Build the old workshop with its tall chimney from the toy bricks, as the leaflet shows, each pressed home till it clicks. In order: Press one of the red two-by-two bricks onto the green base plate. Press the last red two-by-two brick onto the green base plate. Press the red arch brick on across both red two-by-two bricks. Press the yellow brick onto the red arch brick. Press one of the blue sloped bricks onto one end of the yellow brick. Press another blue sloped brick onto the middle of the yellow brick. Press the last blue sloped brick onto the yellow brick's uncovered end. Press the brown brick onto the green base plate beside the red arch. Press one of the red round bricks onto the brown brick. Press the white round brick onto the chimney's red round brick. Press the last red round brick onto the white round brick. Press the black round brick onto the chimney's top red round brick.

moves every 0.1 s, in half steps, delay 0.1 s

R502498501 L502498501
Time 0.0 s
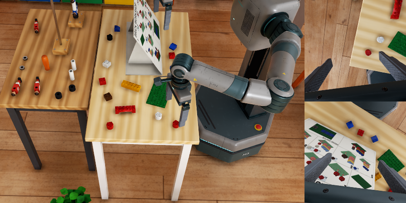C553 R525782587500600500533500405128e518727671 L536792457500600500467500594128e617737436

R502496501 L502494501
R502486501e498490499 L502486501e496490502
R502474501e498478499 L502472501e496476502
R503458502e498462499 L502456504e496460502
R503446502e498452499 L503444502e493450502
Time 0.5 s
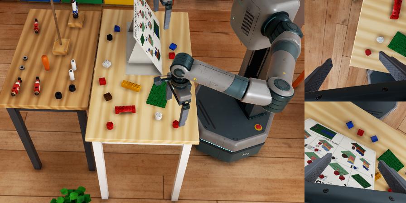C553 R525780587500600500533500406128e518725671 L535791457500600500467500594128e617735436

R502434504e500444497 L503432502e493442502
R500432503e500442497 L502432501e493440502
R502434501e500442497 L500432503e493440502
R502438501e500444497 L500438503e493442502
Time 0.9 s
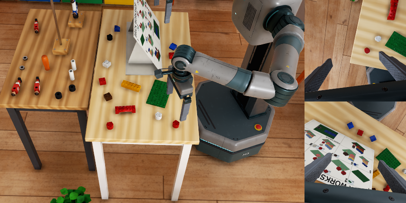C553 R525770587500600500533500406128e519716671 L536781457500600500467500594128e617726436

R502440501e500446497 L500440503e493444502
R500446503e498448499 L502446501e496448502
R502442501e498446499 L502442501e496446502
R502442501e498446499 L503442502e496446502
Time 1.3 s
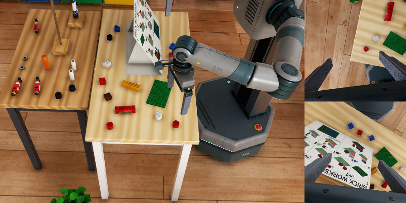C553 R525760587500600500533500406128e519707671 L535771457500600500467500594128e617716436

R503442502e498446499 L503440502e495446503
R503444502e498450499 L503444502e493448502
R502448504e498450499 L502446501e493448502
R500446503e498448499 L502444501e493446502
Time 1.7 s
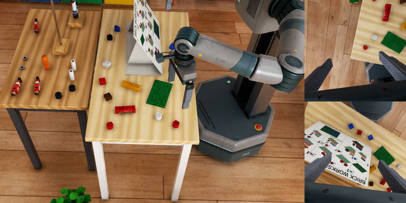C553 R525751587500600500533500406128e519697671 L536762457500600500467500594128e617707436

R500444503e498448499 L502444501e493446502
R502442501e498448499 L502442504e493446502
R503448502e498450499 L502448504e494448501
R503458502e497456498 L502456504e494452501
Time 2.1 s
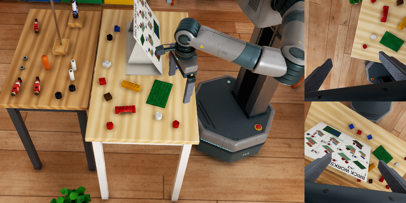C553 R525742587500600500533500406128e519688671 L535753457500600500467500594128e617698436

R502472501e497470498 L502470501e494466501
R502486501
L502494501
hold
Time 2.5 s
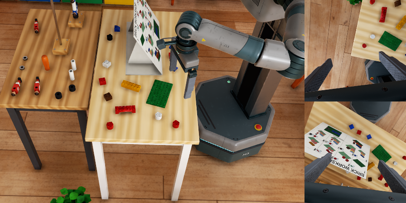C553 R525737587500600500533500405128e518682671 L536748457500600500467500594128e617692436

hold
hold
B501502501
B503510502
R502498501 B506521505
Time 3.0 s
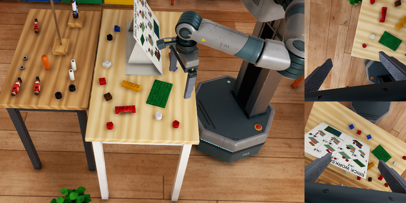C553 R525737587500600500533500406128e518682670 L536747456500600500467500594128e618692436

B510534507
B514544510
B516553512
B518559514
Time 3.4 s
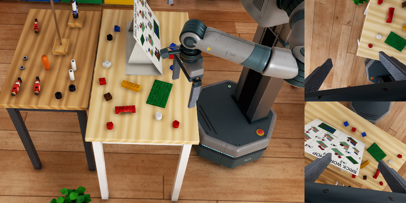C553 R525737572500600500535500406128e517682655 L539747442500600500465500594128e621692422

B519563515
B519564515
B519563515
B518560514
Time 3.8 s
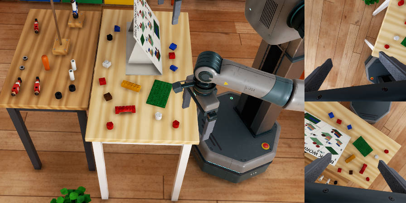C553 R528737539500600500539500408128e516682622 L547748409500600500461500592128e630692394

B516554513
B514546511
B511537508
B508526506
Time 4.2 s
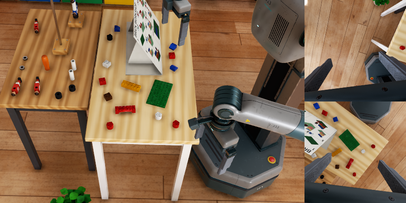C553 R531737509500600501542501409128e517682593 L555748380500600501458499591128e639692369

B504513503
hold
hold
hold
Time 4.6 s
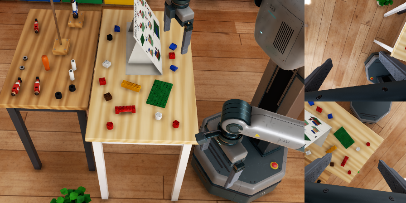C553 R533737501500600501543500410128e517682585 L558748372500600501457499590128e641692362

hold
hold
hold
hold
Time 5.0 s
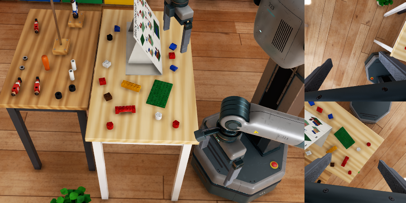C553 R532737502500600500543500410128e517682584 L558747373500600500457500590128e641692362

hold
R501500508500500500485
R501506518500502500500
R502516532499506502485 L502498501
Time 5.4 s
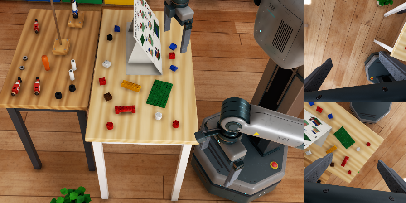C553 R533737502500600500543500410113e517682584 L558747373500600500457500590128e641692362

R505540552499508502500
R505564571499512502486
R505588583500512500500
R506602589498514499485e511564590
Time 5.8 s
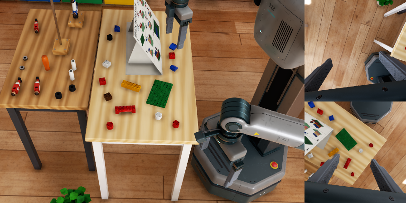C553 R533742508499600500539500408084e517686591 L558748373500600500457500590128e641692362

R508608590500514500500e514568592
R508610590500516500485e521564590
R508608590501514498500
R509608591501514498500
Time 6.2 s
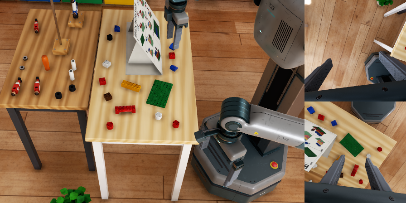C553 R533760523499600500532500405054e519697607 L558747373500600500457500590128e641692362

R511608593500514500500
R512606594500514500500
R516604596500514500500
R518602596500512500500
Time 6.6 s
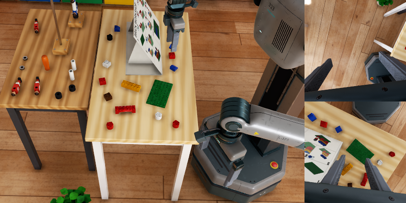C553 R535778538500600500524500403054e525708622 L558748373500600500457500590128e641692362

R520604595500510500500e561546587
R521604593500508500500e564538581
R521604593500506500500e566532575
R521606593502506501500
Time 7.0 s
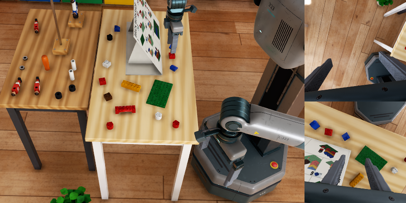C553 R537796553500600500518500402054e535716638 L558747373500600500457500590128e641692362

R522606591502506501500
R522606591500506500500
R522604591499506502500
R522602594499506502500
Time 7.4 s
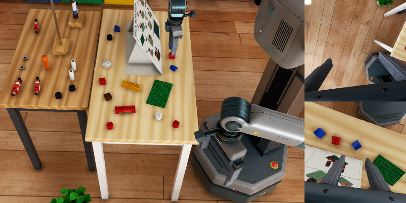C553 R540814568500600500514500401054e546721649 L558747373500600500457500590128e641692362

R522596591
R521586586502504501500
R516568566502504501500
R511550547
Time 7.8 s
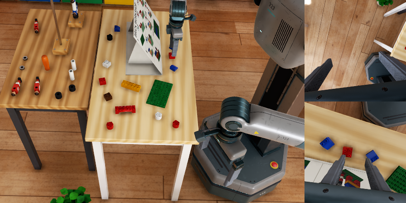C553 R544830583500600499511499401054e556722657 L558747373500600500457500590128e641692362

R507530523500502500500
R504514511
hold
hold
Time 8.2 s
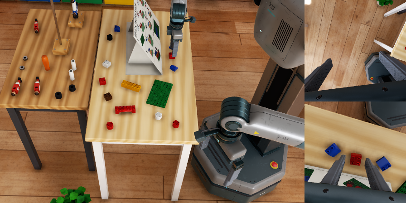C553 R545837589500600500510500400054e559723659 L557747373500600500457500590128e641692362

hold
hold
hold
R501496498
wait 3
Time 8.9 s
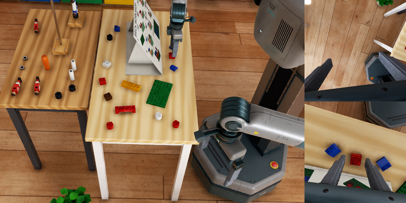C553 R545837589500600500510500400054e559723659 L557747373500600500457500590128e641692362

R500512497
R497526498500498500500
R497536498
R498536499
R500524500
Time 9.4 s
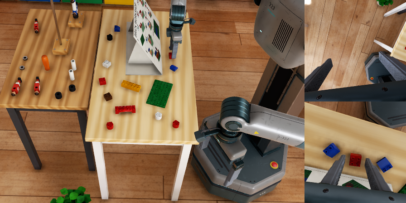C553 R544840589500600500511500401054e557724658 L558747373500600500457500590128e641692362

R502512501
hold
R503500500500500500460
R503498500500500500460
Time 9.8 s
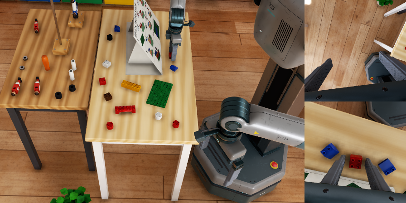C553 R544844589500600500511500401054e556726657 L557747373500600500457500590128e641692362

R501498498500500500460
hold
hold
R502498501
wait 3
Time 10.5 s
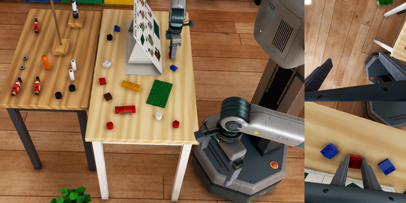C553 R544843589500600500511500401030e556726657 L558747373500600500457500590128e641692362

R501480498
R501462496500504500500
R497446485499512502500
R493442467500524500500
R484452439500544500500e459502468
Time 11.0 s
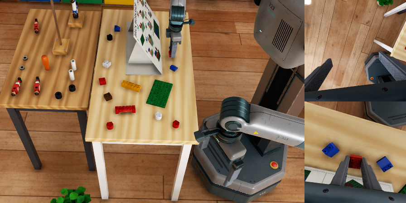C553 R544839588500600500509500400030e557724658 L557747373500600500457500590128e641692362

R477466410500562500500
R470478392500574500500
R468486383500582500500
R467490380500584500500
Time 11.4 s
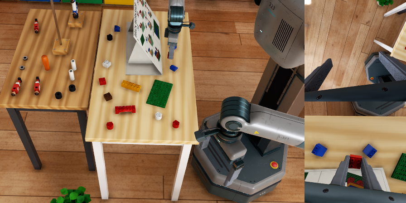C553 R541833576500600500479500402030e549726651 L558747373500600500457500590128e641692362

R469492378499586502500
R469494378499586502500e425538398
R469494378497586500500
R466494379497586500500
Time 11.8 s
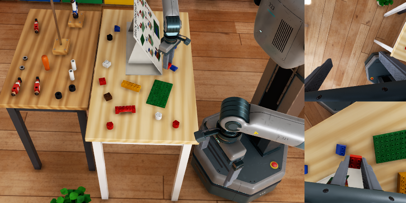C553 R535831556500600500435500424030e536733635 L557747373500600500457500590128e641692362

R467494380498586499500
R467496380500584500500
R467496380500584500500
R467498380499586502500
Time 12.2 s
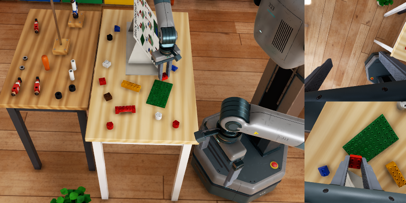C553 R529831536500600500407500463030e527739618 L557747373500600500457500590128e641692362

R469502381499584502500e470532387
R472512394499576502500
R477522410499564502500
R484532439499544502500
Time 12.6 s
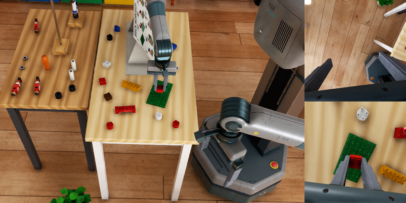C553 R524831516500600500400500510030e521745599 L558747373500600500457500590128e641692362

R490538467499526502500
R497528488
hold
R502504501
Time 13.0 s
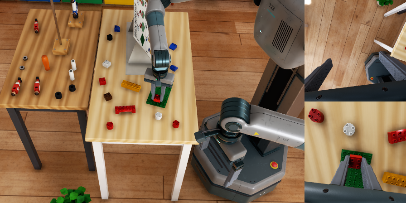C553 R522837508500600500404500530030e521750591 L558748373500600500457500590128e641692362

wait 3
R500498503
hold
R502498504
hold
hold
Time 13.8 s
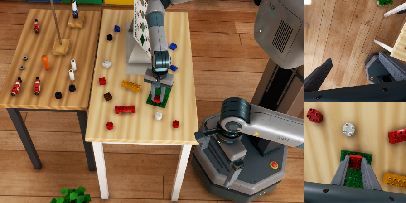C553 R521838508500600500404500530030e521750591 L558748373500600500457500590128e641692362

hold
R500486503
R500474503
R499462502
R499462502
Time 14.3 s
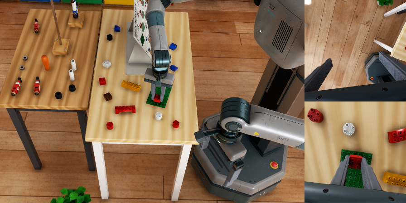C553 R522836508500600499404500530030e521749592 L558748373500600500457500590128e641692362

R496486499
R496514499
R496532499
R500534500
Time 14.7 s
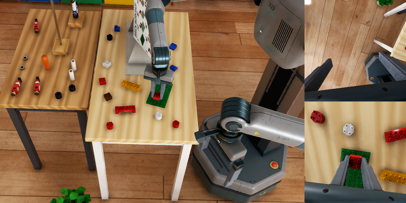C553 R521833508500600500404500530030e521748592 L558747373500600500457500590128e641692362

R500524500
hold
hold
hold
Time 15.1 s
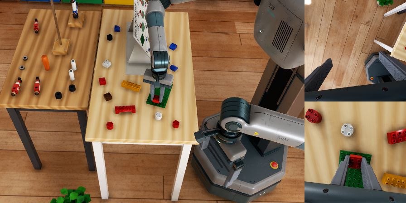C553 R521838508500600500404500530030e521750591 L558748373500600500457500590128e641692362

hold
R502502501
R501506498
R501512498
R500512500
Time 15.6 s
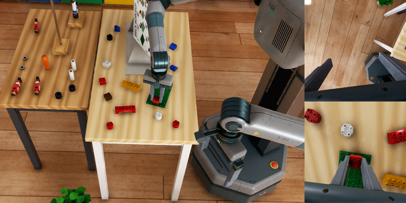C553 R520839508500600500405500530030e522751591 L558748373500600500457500590128e641692362

R502514501
R502512501
R502514501
R502516501
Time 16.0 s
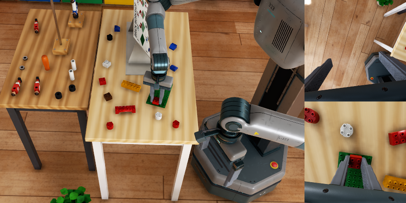C553 R520841508500600500405500530030e522752590 L558748373500600500457500590128e641692362

R502518501
R502518501
R502514501
hold
R502506501
R502500501
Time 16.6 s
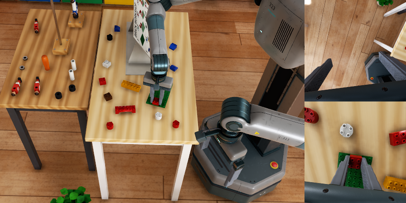C553 R520842508500600500405500530030e522753590 L558747373500600500457500590128e641692362

hold
R502498501
hold
hold
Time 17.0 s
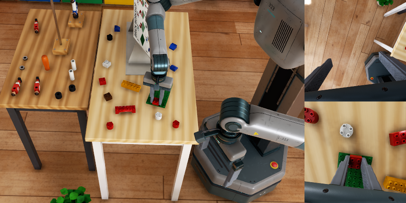C553 R520842507500600500405500530030e522753590 L557748373500600500457500590128e641692362

R500498503500500500524
hold
hold
R502498501
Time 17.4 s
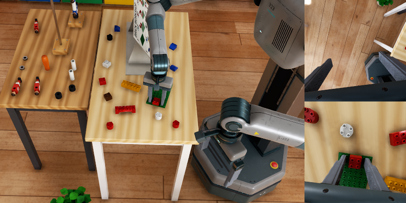C553 R520842508500600500404500530054e522753590 L558747373500600500457500590128e641692362

R502488501
R502472501
R493454505
R481442511500496500500
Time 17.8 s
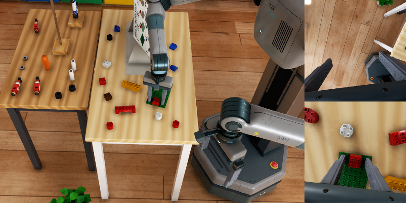C553 R520841508500600500405500530054e522752590 L558748373500600500457500590128e641692362

R459444523500490500500
R428458540500482500500
R401476554500476500500e494460533
R381488564500470500500e495462532
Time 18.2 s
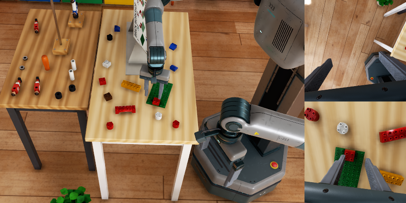C553 R515832510500600500403500525054e521746594 L558748373500600500457500590128e641692362

R373494568500468500500
R370496568500468500500
R370498568500468500500
R370498568500468500500
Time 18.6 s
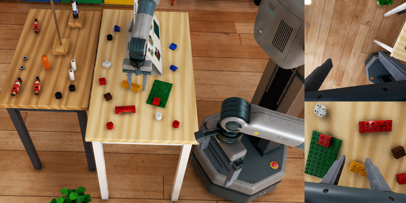C553 R494831521500600500400500508054e520741599 L558748373500600500457500590128e641692362

R370498571500468503500
R370500571500468503500
R375504567500468503500
R383510561499470502500
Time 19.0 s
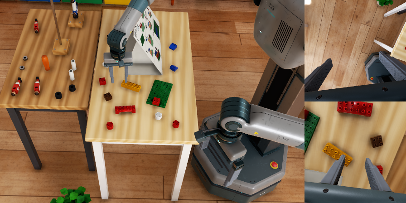C553 R472831532501600500401501490054e519739599 L558747373500600500457500590128e642692362

R406520548500476503500
R436530533500484503500
R468530518
R488520509502496501500
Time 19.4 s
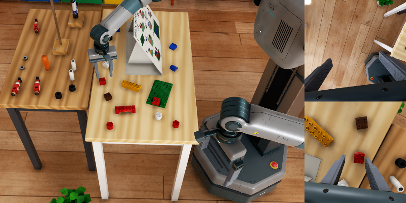C553 R455834541501600499403500476054e518740593 L557747373500600500457500590128e642692362

hold
hold
hold
hold
